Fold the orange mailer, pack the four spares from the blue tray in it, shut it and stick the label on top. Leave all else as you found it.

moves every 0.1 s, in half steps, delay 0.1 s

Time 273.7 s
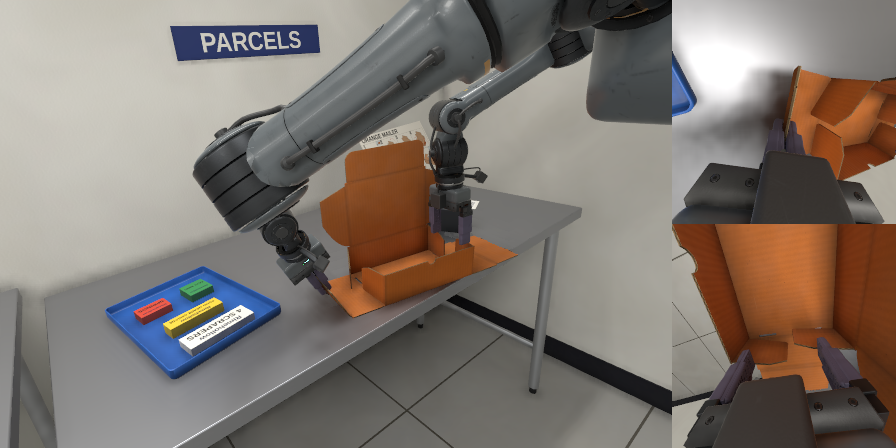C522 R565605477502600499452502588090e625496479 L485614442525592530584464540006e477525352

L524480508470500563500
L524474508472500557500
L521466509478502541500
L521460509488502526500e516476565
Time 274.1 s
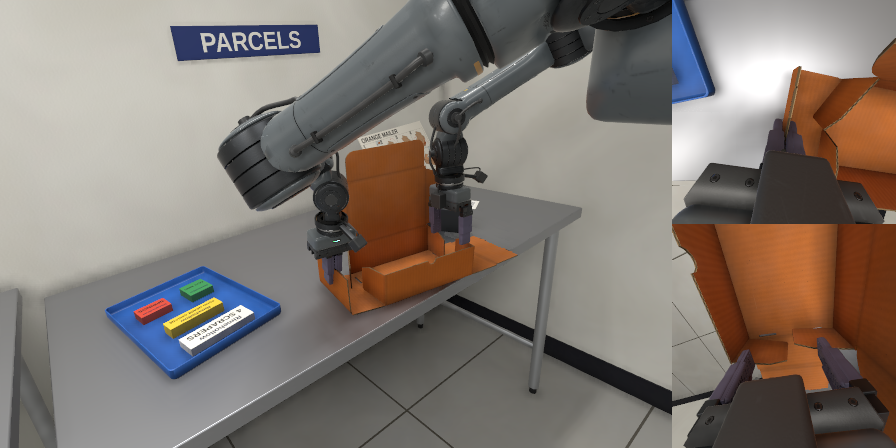C522 R565605477502600499452502588090e625496479 L490609444488598513590505544006e480524363

L523456510e500464543
L527454513501500496500e490462523
L539456518505500486500e487462513
L550460523508500483500e487460513
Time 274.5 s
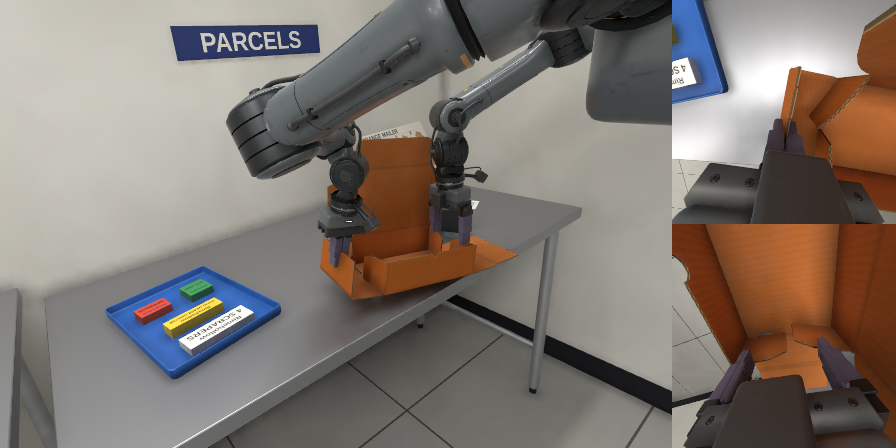C522 R565605477502600500453500588090e626495479 L493600445480598509589514543007e481517373

L562468527509500482500e492466514
L565476527509500482500e496472515
L559486525509500482500e498482509
L546494522510500480500e494488498
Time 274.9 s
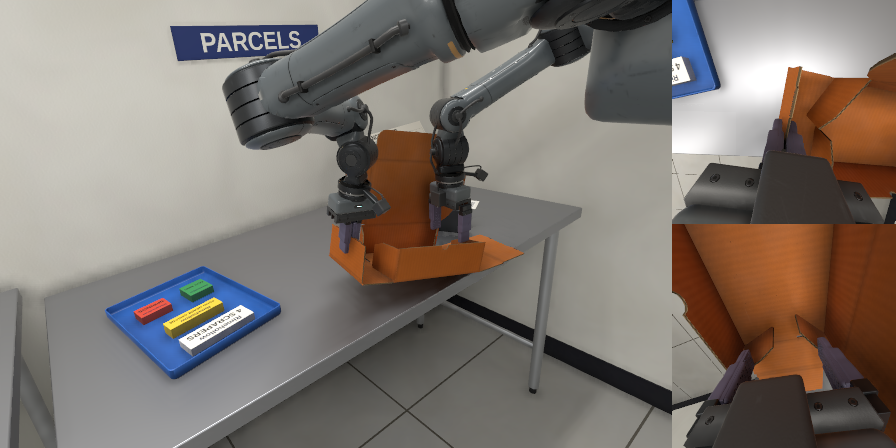C522 R565604480501600503455498589091e626495479 L501594449484598511590510543007e480508379

L512504504510500480500e479490471
L475514486509498482523e469494449
L459526478
L455530476503498492500
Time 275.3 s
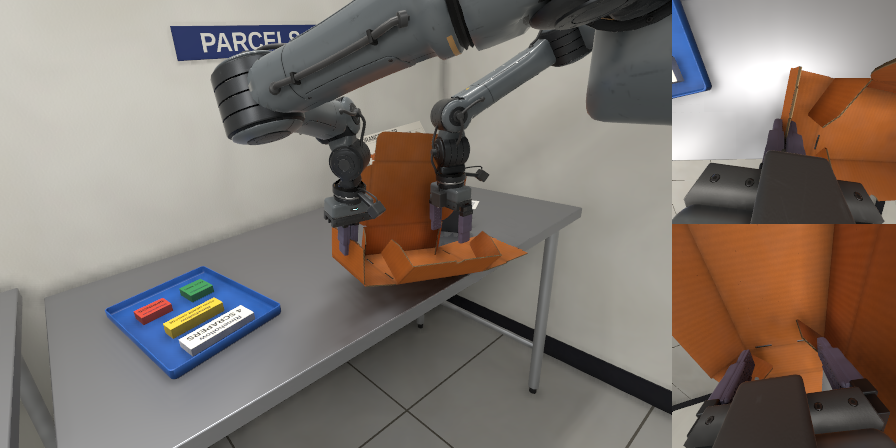C522 R565604478501600503454498589090e626495479 L497597447492599515590501543006e476507372

L465518480
L486496489500500497536
L498446499
L493408500504498495500e478450483
